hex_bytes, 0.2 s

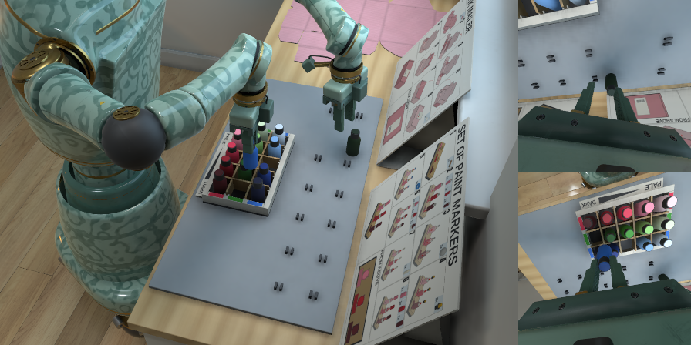R -26 815 834, 0 100 -1, 28 1 96, 20. L 187 868 960, 7 99 -7, 61 1 79, 36. Base. Camera 983, -1 74 68, 100 1 0

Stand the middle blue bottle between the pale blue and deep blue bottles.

74CA10835800800800DB474C89D8198017EC881AD0800800800
